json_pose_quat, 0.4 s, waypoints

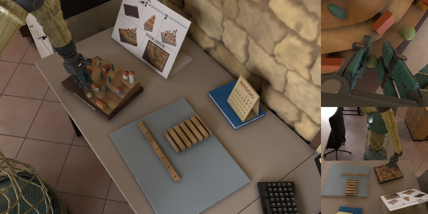R 632 130 68, 15 -16 -98, -84 -54 -3, 22. Base. Camera 427 -886 1217, 30 51 -81, 86 -51 0
{"arm": {"position": [0.632, 0.130, 0.068], "rotation": [0.037, 0.872, -0.477, 0.104], "gripper": 0.022}, "base": [0.000, 0.000, 0.000]}

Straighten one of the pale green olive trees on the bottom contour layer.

{"arm": {"position": [0.632, 0.133, 0.068], "rotation": [0.059, 0.871, -0.475, 0.113], "gripper": 0.000}}
